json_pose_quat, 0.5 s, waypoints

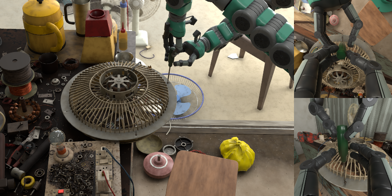R 773 -59 179, 50 86 1, 86 -50 6, 31, tips 0 -25 146, 12 23 147, -12 24 146. L 774 -49 225, 5 -3 -100, -70 71 -6, 11, tips 0 14 144, 12 -17 146, -12 -12 145. Camera 435 1195 1163, 24 -70 -67, -94 -35 3
{"right": {"position": [0.773, -0.059, 0.179], "rotation": [0.337, -0.598, -0.369, -0.627], "gripper": 0.031, "thumb": [0.000, -0.025, 0.146], "index": [0.012, 0.023, 0.147], "middle": [-0.012, 0.024, 0.146]}, "left": {"position": [0.774, -0.049, 0.225], "rotation": [0.020, -0.381, 0.924, -0.023], "gripper": 0.011, "thumb": [0.000, 0.014, 0.144], "index": [0.012, -0.017, 0.146], "middle": [-0.012, -0.012, 0.145]}}

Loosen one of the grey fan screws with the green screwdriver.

{"right": {"position": [0.773, -0.060, 0.179], "thumb": [0.000, -0.024, 0.145], "index": [0.012, 0.024, 0.147]}, "left": {"position": [0.772, -0.053, 0.225], "rotation": [0.010, -0.785, 0.618, -0.031], "gripper": 0.000, "thumb": [0.000, -0.010, 0.131], "index": [0.012, 0.006, 0.136], "middle": [-0.012, 0.005, 0.138]}}
